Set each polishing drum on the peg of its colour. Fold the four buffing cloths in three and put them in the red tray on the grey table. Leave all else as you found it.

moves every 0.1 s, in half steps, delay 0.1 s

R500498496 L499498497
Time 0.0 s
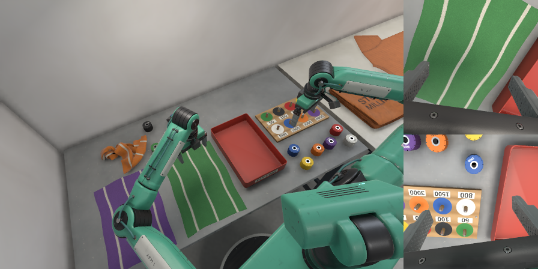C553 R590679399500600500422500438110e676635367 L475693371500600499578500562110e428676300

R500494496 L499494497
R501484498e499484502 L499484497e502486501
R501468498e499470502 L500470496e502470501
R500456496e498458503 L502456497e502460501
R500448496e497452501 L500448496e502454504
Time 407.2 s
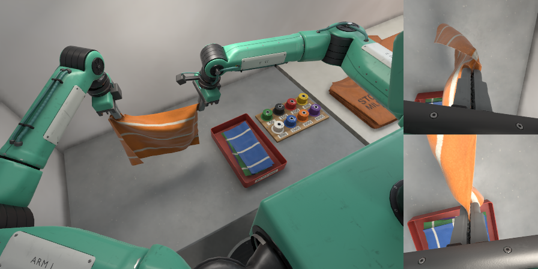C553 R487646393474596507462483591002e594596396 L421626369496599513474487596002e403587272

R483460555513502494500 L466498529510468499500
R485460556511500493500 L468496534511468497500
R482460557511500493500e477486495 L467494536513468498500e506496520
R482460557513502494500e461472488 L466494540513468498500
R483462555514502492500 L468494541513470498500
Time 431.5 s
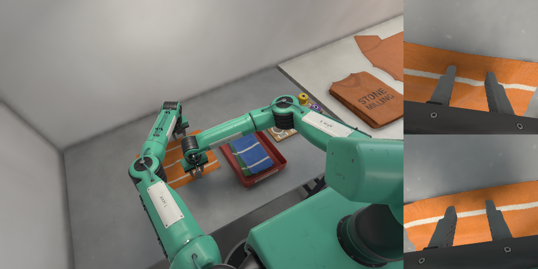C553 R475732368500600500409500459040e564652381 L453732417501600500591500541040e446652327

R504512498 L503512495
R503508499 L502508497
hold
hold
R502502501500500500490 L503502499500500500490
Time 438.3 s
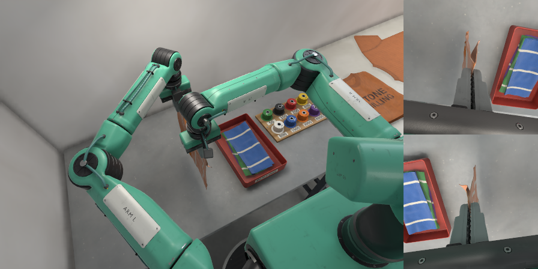C553 R489654346500600500409500459002e570609387 L465653396500600500591500541002e426614313

hold
hold
hold
hold
hold
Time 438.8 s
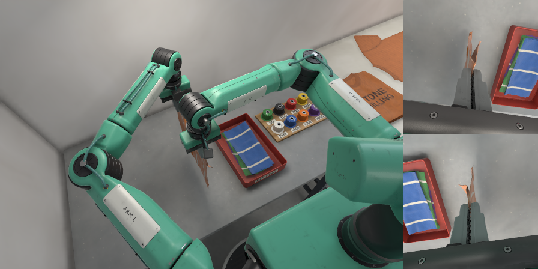C553 R489654346500600500409500459002e570609387 L465653396500600500591500541002e426614313

hold
hold
hold
hold
hold
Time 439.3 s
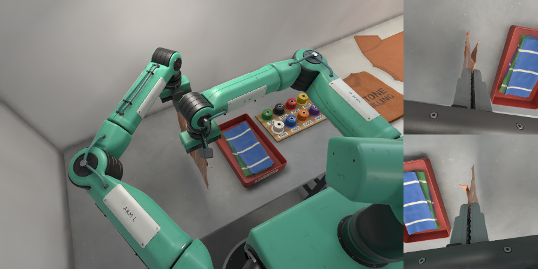C553 R489654346500600500409500459002e570609387 L465653396500600500591500541002e426614313

hold
hold
hold
hold
B500495500
B500482500
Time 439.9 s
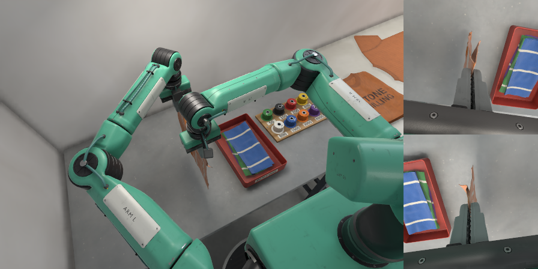C553 R489654346500600500409500459002e570609387 L465653396500600500591500541002e426614313

B500467500
B500455500
B500449500
B500451500
B500461500
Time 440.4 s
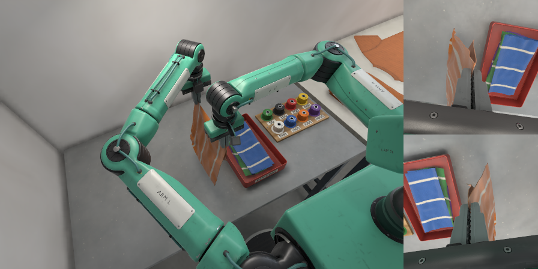C553 R509654355499600500409499459002e588609395 L486653405500600500591500541002e443614321

B500476500
hold
hold
hold
hold
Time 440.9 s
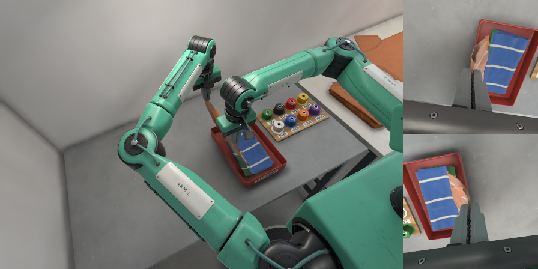C553 R515654358500600500409500458002e597609399 L492654408501600500591500541002e453614325

hold
hold
hold
hold
hold
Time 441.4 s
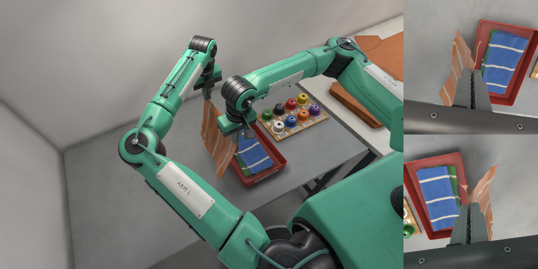C553 R516654358500600500409500459002e597609399 L493653409500600500591500541002e453614326

hold
hold
hold
hold
hold
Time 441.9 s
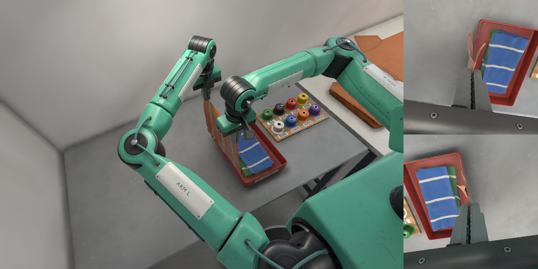C553 R516654358500600500409500459002e597609399 L492653408500600500591500541002e453614325

hold
hold
hold
hold
hold
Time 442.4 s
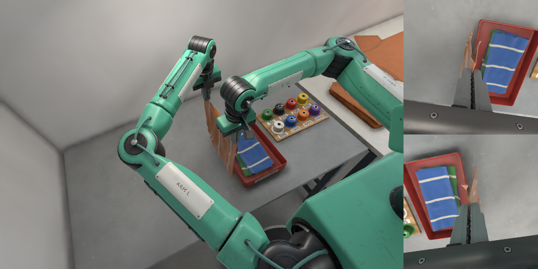C553 R516654358500600500409500459002e597609399 L492653408500600500591500541002e453614325

hold
hold
hold
hold
hold
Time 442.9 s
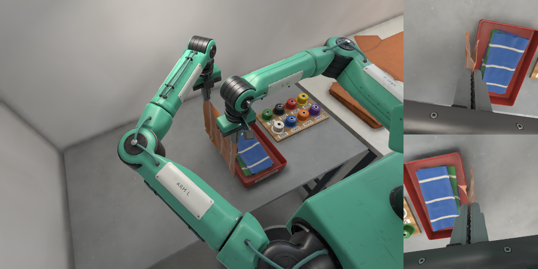C553 R516654358500600500409500459002e597609399 L492653408500600500591500541002e453614325

hold
hold
hold
hold
hold
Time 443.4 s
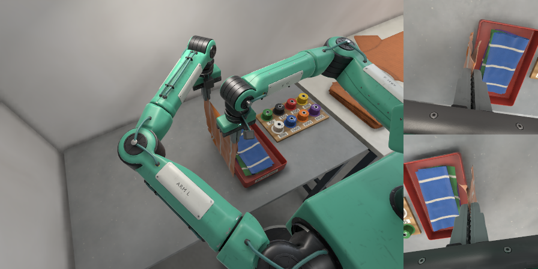C553 R516654358500600500409500459002e597609399 L492653408500600500591500541002e453614325

hold
hold
hold
hold
hold
